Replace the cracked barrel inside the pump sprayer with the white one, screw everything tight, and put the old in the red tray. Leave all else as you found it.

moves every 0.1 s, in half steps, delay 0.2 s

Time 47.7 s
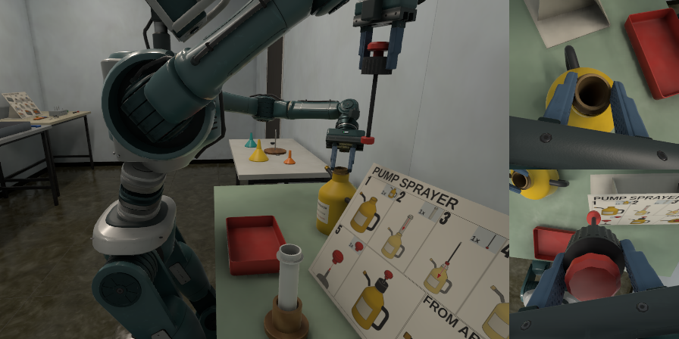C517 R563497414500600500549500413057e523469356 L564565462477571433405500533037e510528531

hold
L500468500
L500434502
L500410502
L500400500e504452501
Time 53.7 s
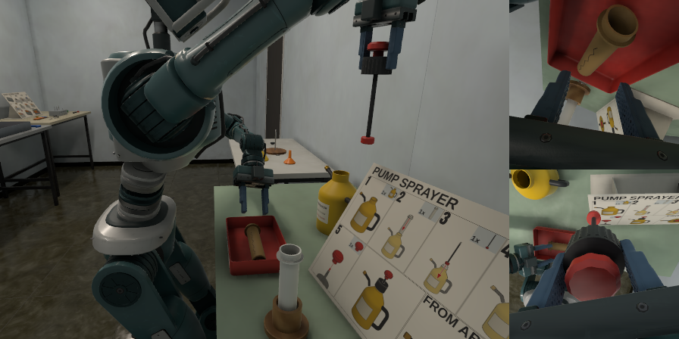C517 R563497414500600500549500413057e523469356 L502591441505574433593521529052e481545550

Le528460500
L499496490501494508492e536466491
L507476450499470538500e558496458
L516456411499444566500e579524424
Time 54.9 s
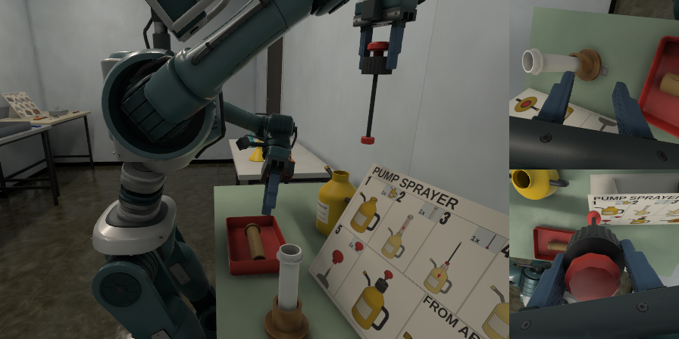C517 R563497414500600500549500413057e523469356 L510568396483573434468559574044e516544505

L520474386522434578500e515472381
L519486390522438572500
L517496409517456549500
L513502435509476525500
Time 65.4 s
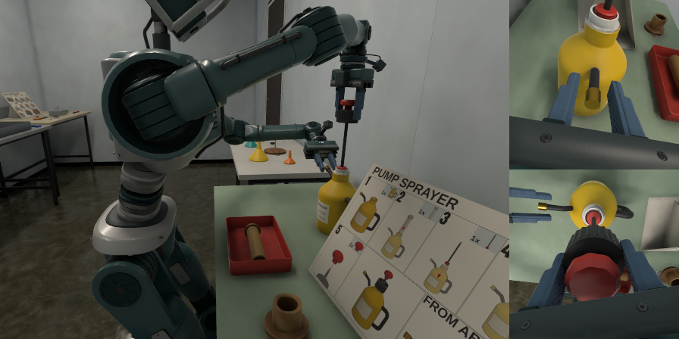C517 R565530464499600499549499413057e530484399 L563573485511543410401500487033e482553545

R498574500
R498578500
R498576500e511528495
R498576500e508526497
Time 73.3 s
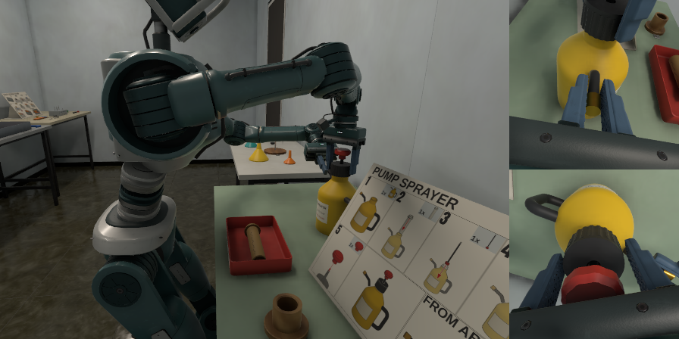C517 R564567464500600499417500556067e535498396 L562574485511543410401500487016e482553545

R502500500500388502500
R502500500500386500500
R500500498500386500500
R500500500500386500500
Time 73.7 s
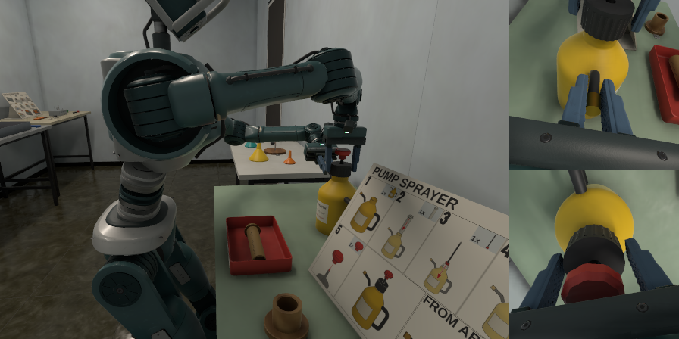C517 R564567464500600499401500483067e536501396 L562574485511543410401500487016e482553545

R500502500500390502500
R500500500500410502500
R500500500500436500479
R500500500500464500500
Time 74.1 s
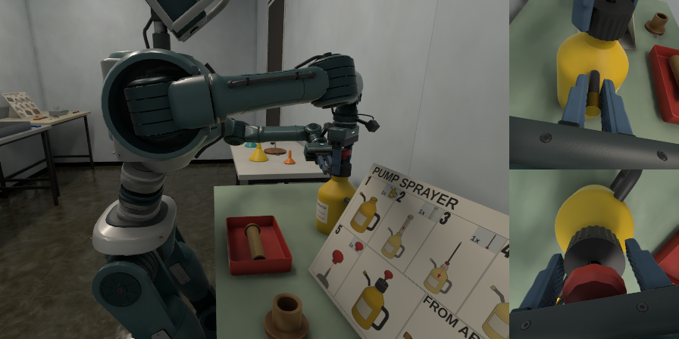C517 R564567464500600499448499414067e536503395 L562574485511543410401500487016e482553545

hold
hold
hold
hold
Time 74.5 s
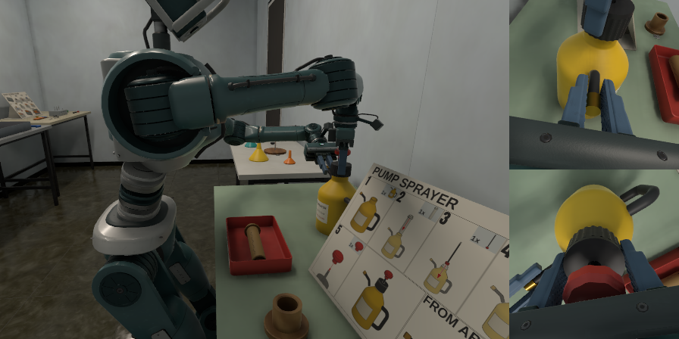C517 R564567464500600499477499403057e537504395 L562574485511543410401500487016e482553545

R500500500500508500500
R500500500500550500500e498490502
R500500500500594500500
R500500502500612500500
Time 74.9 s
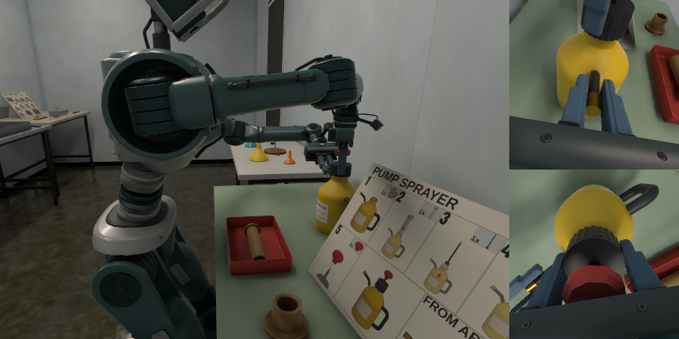C517 R564567464500600499461499408056e536503395 L562574485511543410401500488016e482553545

R500500502500618498500
R500500502500618498500
R500500500500616498500
R500500500500616498500
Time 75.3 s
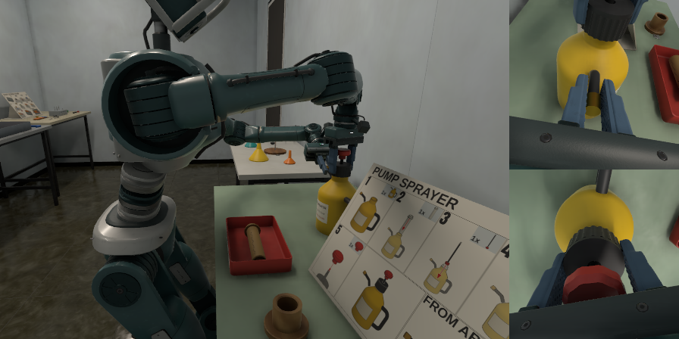C517 R564567464500600499405499470056e536501396 L562574485511543410401500488016e482553545

R500500502500616498500e497486506
R500500502500618498500
R500500502500618498500
R500500500500616498500
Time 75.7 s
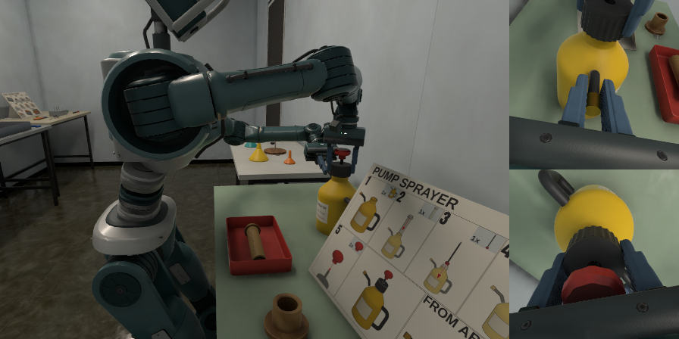C517 R564567464500600499417500555056e535499396 L562574485511543410401500487016e482553545

R502500500500616500500e494482511
R502500500498618500500
R500500500498618498500
R500500500498618498500
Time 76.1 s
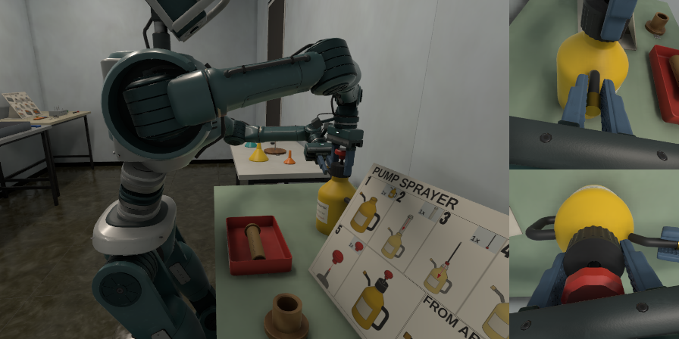C517 R564567464499600500490500599056e534495398 L563574485512543410401500487016e482553545

R500500500498618500500
R500500500498616500500
R500500500498616500500
R500500500498618500500
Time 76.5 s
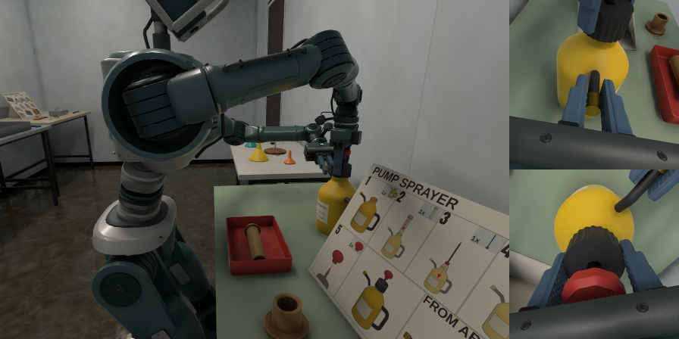C517 R564568464500600500571500571056e533492399 L563574485512543410401500487016e482553545

R500500500500614500500
R498500500500590500500
R498500500500566500500
R500500502500536500500
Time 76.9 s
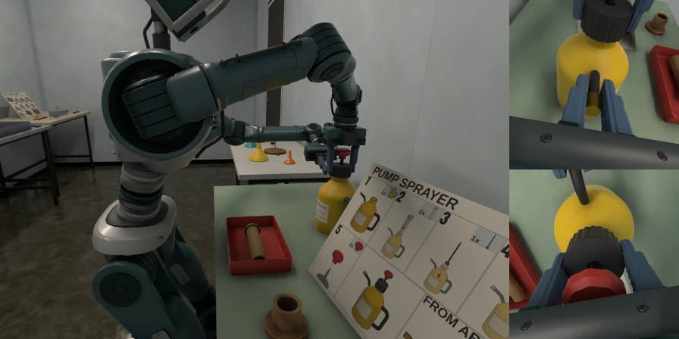C517 R565568464500600500600500498056e531489401 L562574485511543410401500487016e482553545

R500498502500512502500
hold
R498500500500500500500
hold
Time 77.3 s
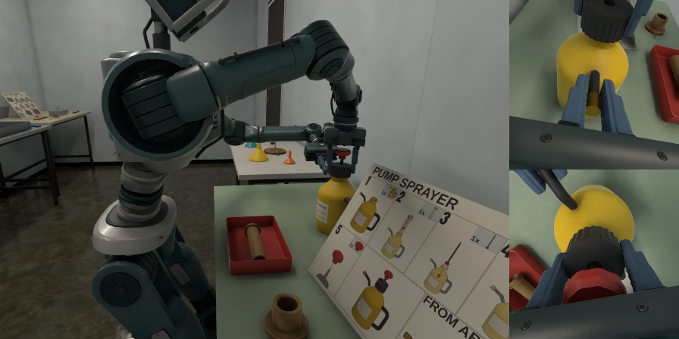C517 R565568464500600499598500482056e531489401 L563574485511543410401500487016e482553545

hold
R500498500500500502511
hold
hold
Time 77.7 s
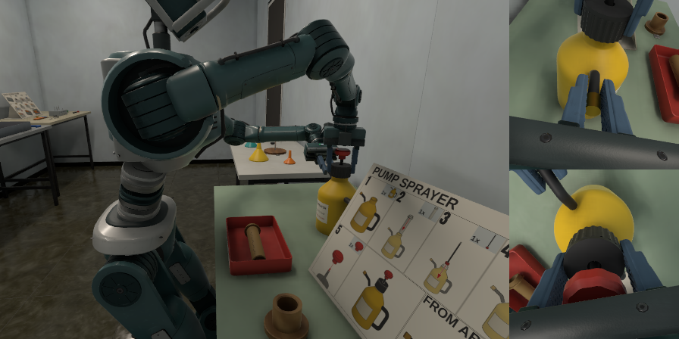C517 R564568464500600500598500481056e531489401 L562574485511543410401500488016e482553545

hold
R500502500500492500500
R500502500500450500500
R500500500500406500500
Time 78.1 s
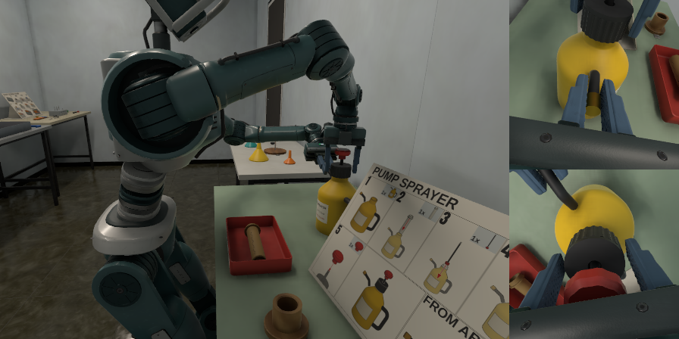C517 R564568464500600500598500482067e531489401 L562574485511543410401500487016e482553545

R502500498500388500500
R502502498500384500500e505510495
R500500500500384500500
R500500502500382500500
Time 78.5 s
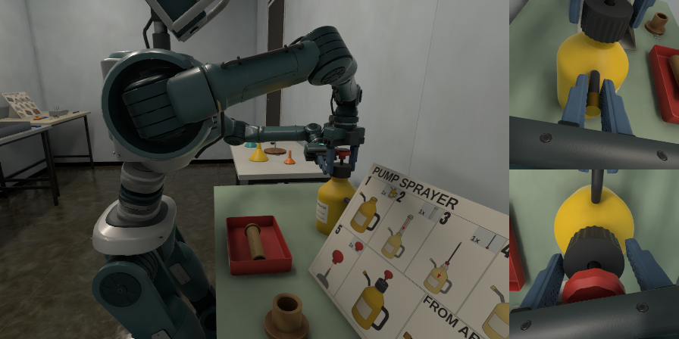C517 R565568464500600499582501558067e533492399 L562574485511543410401500487016e482553545

R500502500500384500500
R500500498500384500500
R500500500500384500500
R500500500500382500500
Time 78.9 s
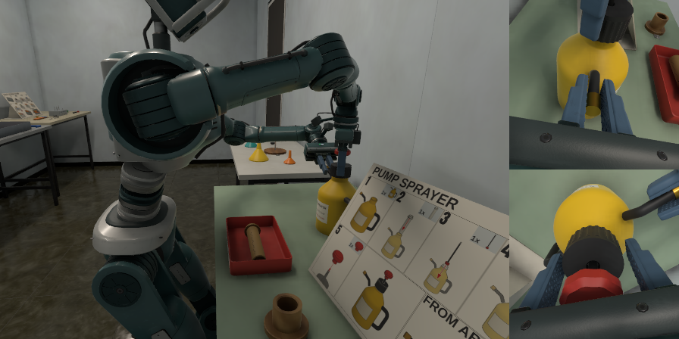C517 R564568464500600499507501600067e534495398 L562574485511543410401500487016e482553545

R500502500500382500500
R500500500500384500500
R500500500500384502500
R500500500500384502500
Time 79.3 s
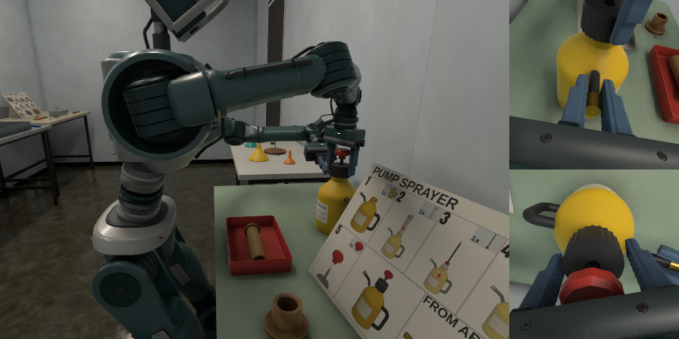C517 R564568464500600499426501568067e535498396 L562574485511543410401500487016e482553545

R502500498500384500500
R500502498500384500500
R500502500500384500500e502504500
R500500502500382500500
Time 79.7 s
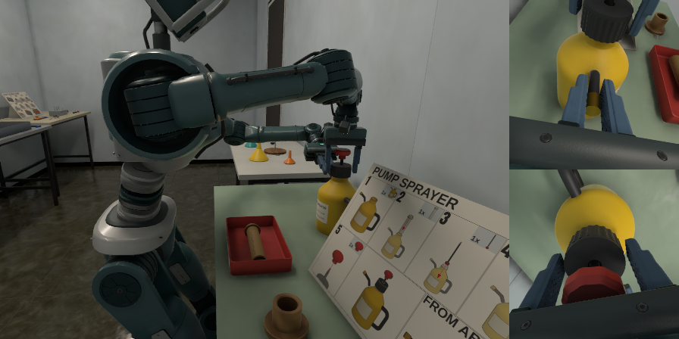C517 R564568464500600499401500486067e536501395 L562574485511543410401500487016e482553545

R500500502500382502500
R500500500500388502500
R500500500500410500500
R500500500500434500479
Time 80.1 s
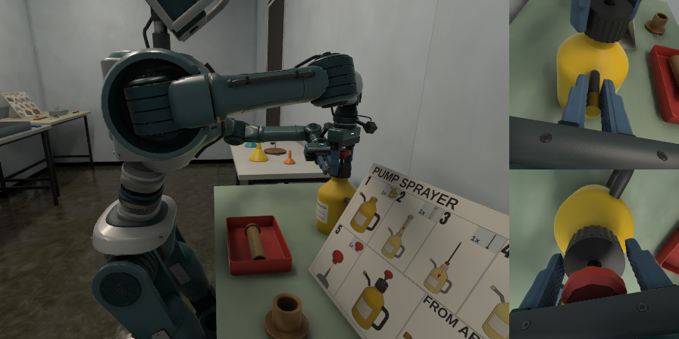C517 R564568464500600499448499415067e536503395 L562574485511543410401500487016e482553545

R500500498500464500500
hold
R500500500500498500500
R500500500500508500500
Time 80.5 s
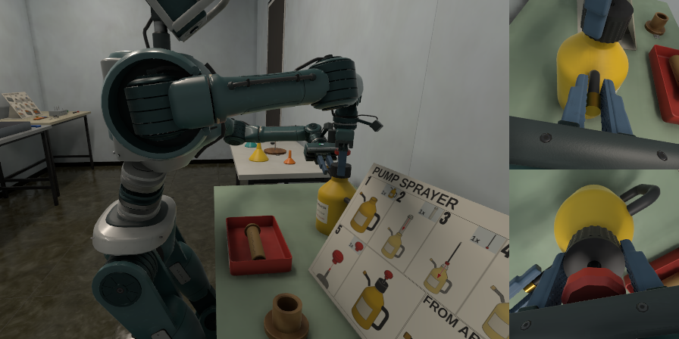C517 R564568464500600499476499403057e537504395 L562574485511543410401500488016e482553545

R500500500500550500500
R500500500500594500500
R500500500500612500500
R500500500500618500500
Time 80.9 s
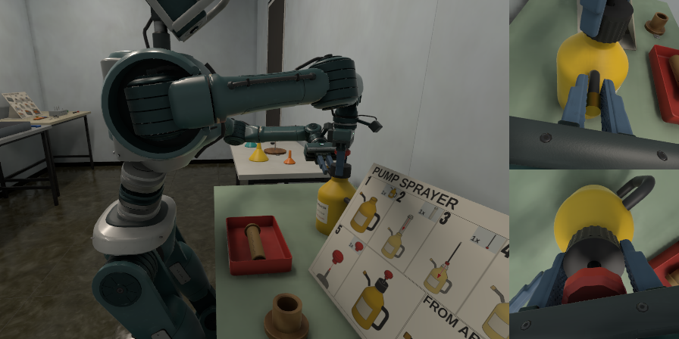C517 R564568464500600499444499417056e536503395 L562574485511543410401500488016e482553545

R500500500500616500500e497486506
R500500502500618498500
R500500502500618498500
R500500500500616498500
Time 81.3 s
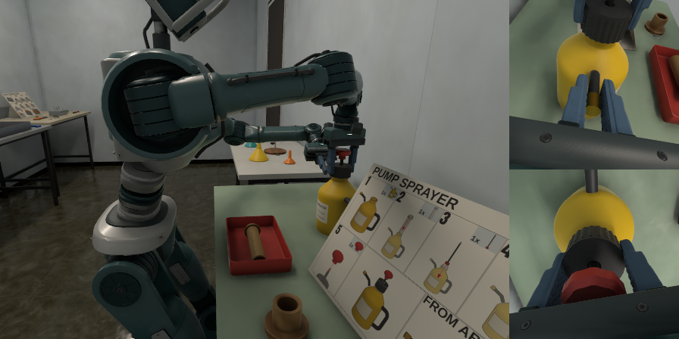C517 R564568464500600499402499481056e536502396 L562574485511543410401500487016e482553545

R502500500500616498500
R502500500500618498500
R500500502498616498500
R500500502498616498500e493480509
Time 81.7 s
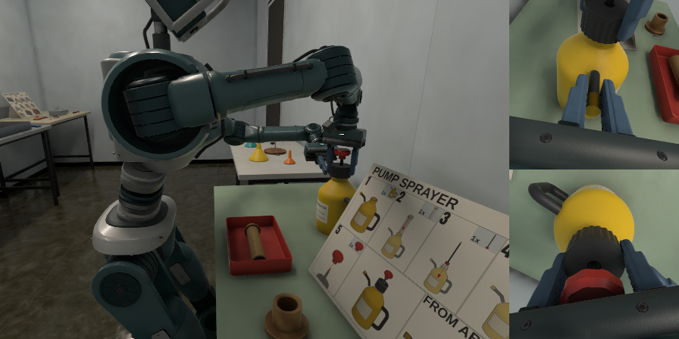C517 R564568464500600500431500572056e535499396 L562574485512543410401500487016e482553545

R500500500498616498500
R500500500498618500500
R500500500498618500500
R500500500498616500500
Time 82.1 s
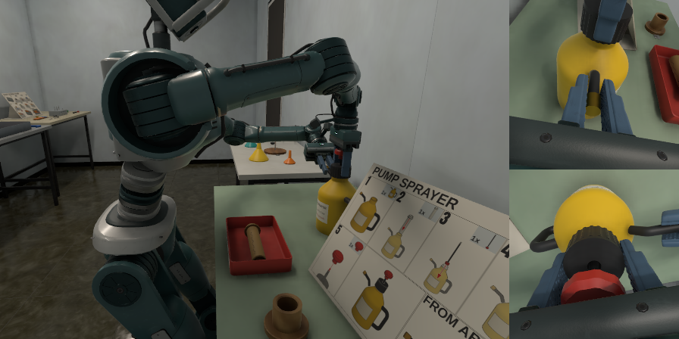C517 R564568464500600500512500599056e534495398 L563574485512542410401500487016e482553545

R500500500498618500500
R500500500498618500500
R498500500498618500500e488478514
R498500500498612500500
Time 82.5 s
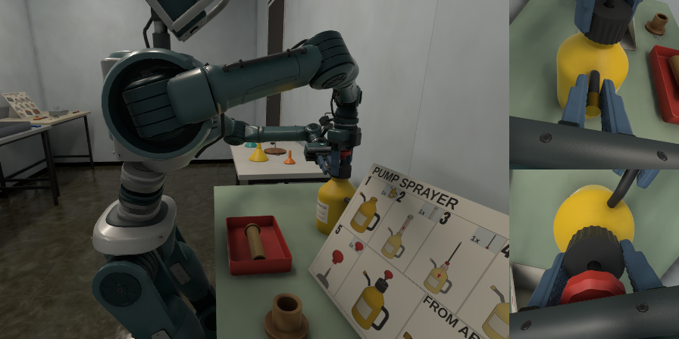C517 R565568464500600500585500553056e533493399 L563574485512543410401500487016e482553545

R498500500498594500500
R500500500500566500500
R500500500500536500500
hold
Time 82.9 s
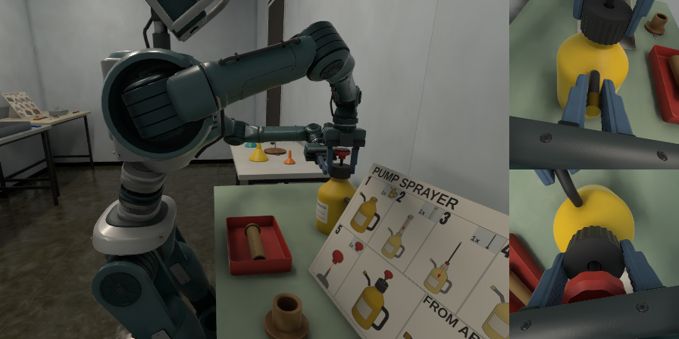C517 R564569464500600500599500487056e531489401 L562574485511543410401500488016e482553545

hold
R500500502500500502511
hold
hold
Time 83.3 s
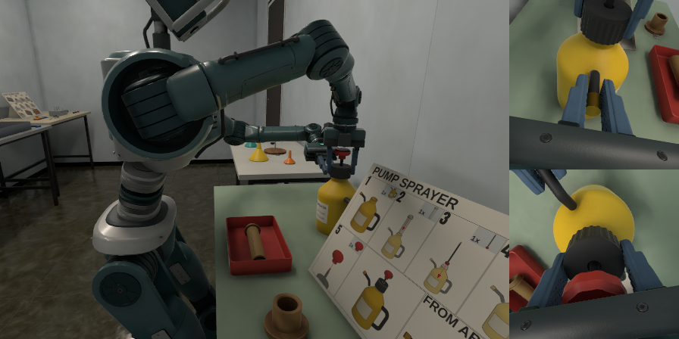C517 R565569464500600500598500481057e531489401 L562574485511543410401500487016e482553545

hold
R500500498500492500500
R500500498500452500500
R500500500500410500500
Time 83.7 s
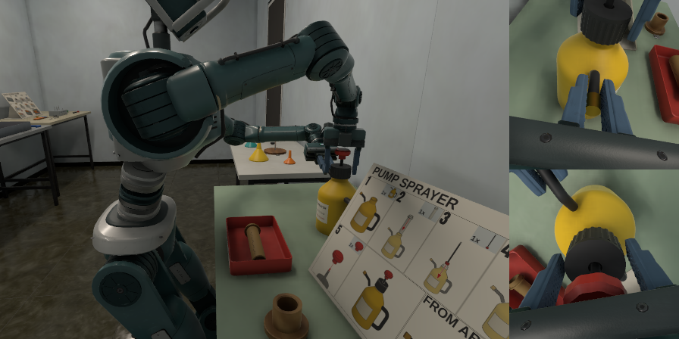C517 R564569464500600500599500484067e531489401 L562574485511543410401500487016e482553545

R500500500500390500500
R502500498500386500500
R500500498500386500500
R500502500500386500500
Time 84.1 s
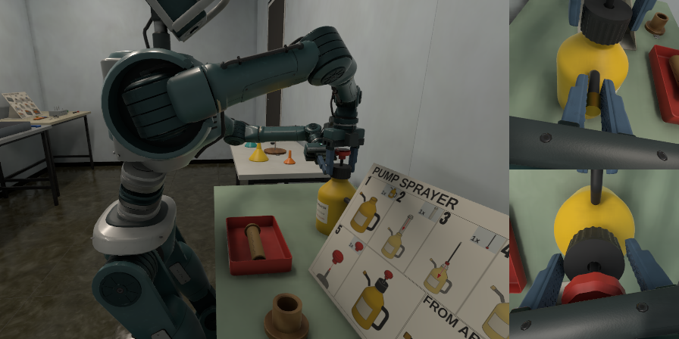C517 R564568464500600500588500547067e532492400 L562574485511543410401500487016e482553545

R500500500500388500500
R500500500500388500500
R500500500500386500500
R500502500500386500500
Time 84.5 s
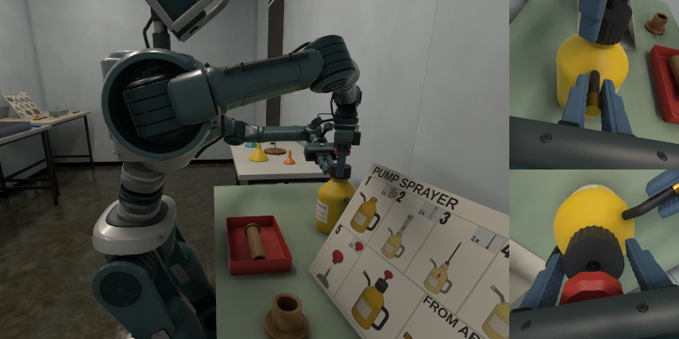C517 R564568464500600499511501599067e534496398 L562574485511543410401500487016e482553545

R502500500500386500500
R500500500500388500500
R500500500500388500500
R500500498500388500500e502504498
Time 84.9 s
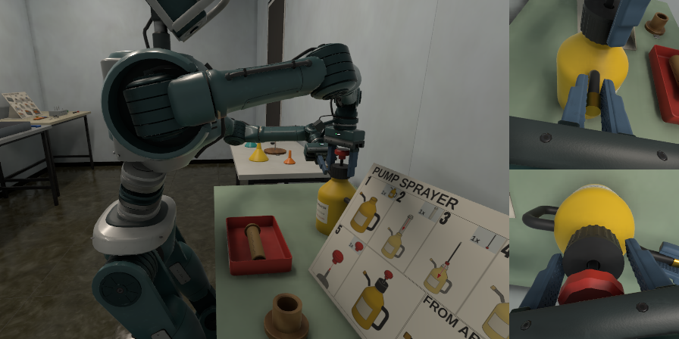C517 R564568464500600499431501572067e535499396 L562574485511543410401500487016e482553545

R500502500500388502500
R502502500500388502500
R500500500500386500500
R500498500500386500500
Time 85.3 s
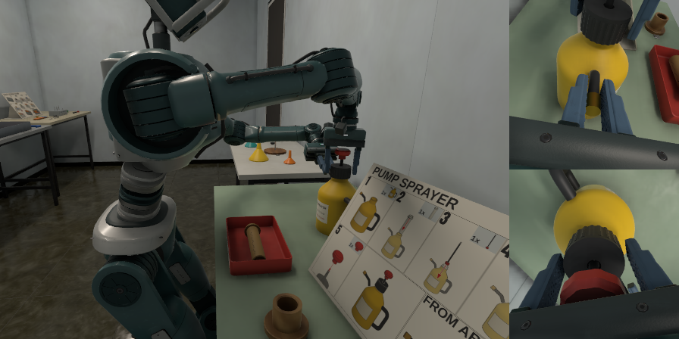C517 R564569464500600499400500506067e536500396 L562574485511543410401500487016e482553545

R500500500500388500500
R500502500500388502500
R500502500500388502500
R500500500500390500500
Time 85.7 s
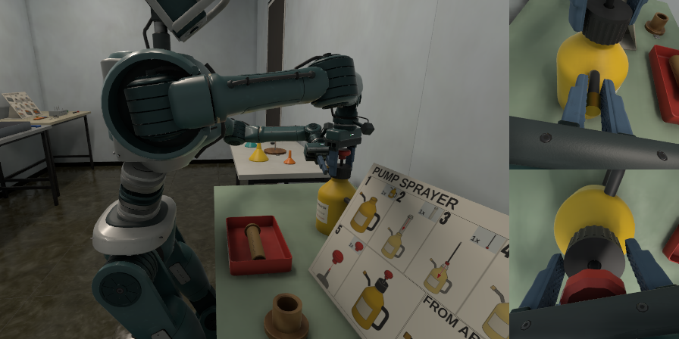C517 R564569464500600499438499421067e536504395 L562574485511543410401500487016e482553545

R500500500500412500500
R500500500500436500479
R502500500500466500500
hold
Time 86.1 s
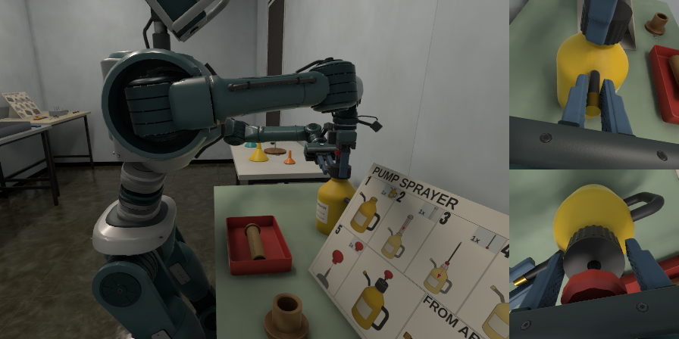C517 R564568464500600499501499400063e537505395 L562574485511543410401500487016e482553545

R500500500
R500500500500500500500
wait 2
R500500500500546500500
R500500500500590500500e498488502
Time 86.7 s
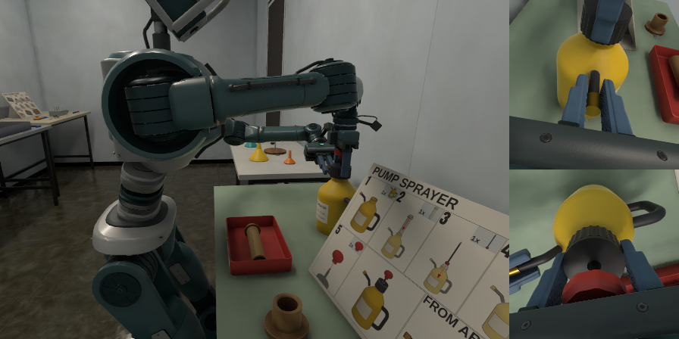C517 R564568464500600499506499400057e537505395 L562574485511543410401500487016e482553545

R500500500500606500500
R500500500500606500500
R500500500500608500500
R500500500500608498500
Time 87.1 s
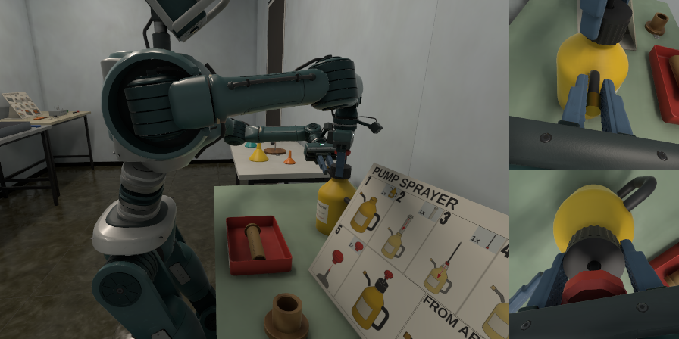C517 R564569464500600499445499416057e536503395 L562574485511543410401500487016e482553545

R500500500500606498500
R500500500500608498500
R500500500500606498500
R500500500498608498500e495482507
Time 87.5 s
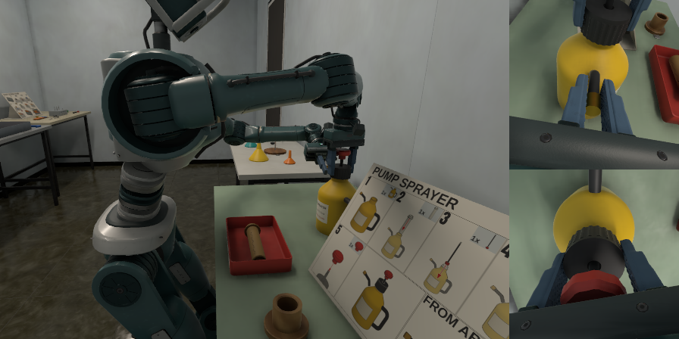C517 R564569464500600499402500483057e536502395 L562574485511543410401500488016e482553545

R502500500498608498500
R500500500498606498500
R500500500498608498500
R500500500498608498500
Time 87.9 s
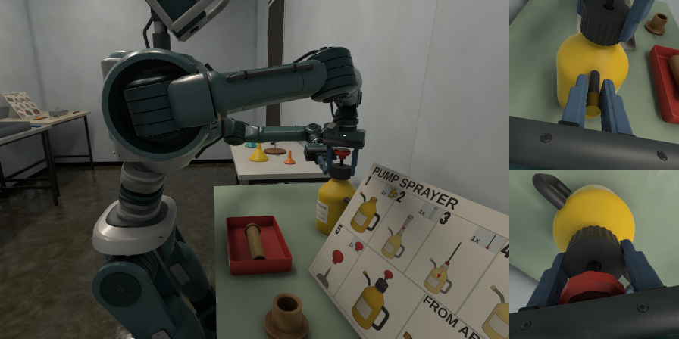C517 R564569464499600500420500560057e535499396 L562574485511542410401500487016e482553545

R500500500498608500500
R500500500498606500500
R500500500498608500500
R500500500498608500500
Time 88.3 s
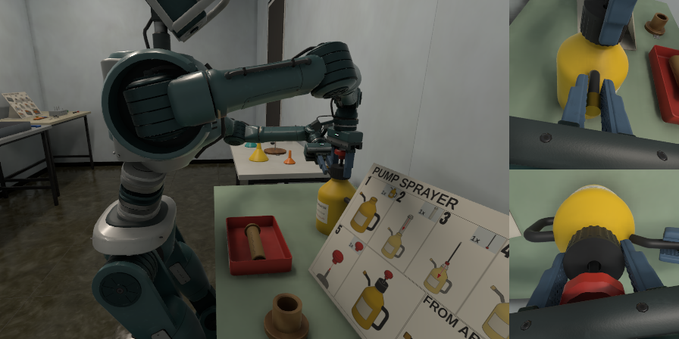C517 R564569464500600500489500599057e535497397 L563574485511542410401500487016e482553545

R500500500498610500500e490480513
R500500500498602500500
R500500500498572500500
R500500500498540500500
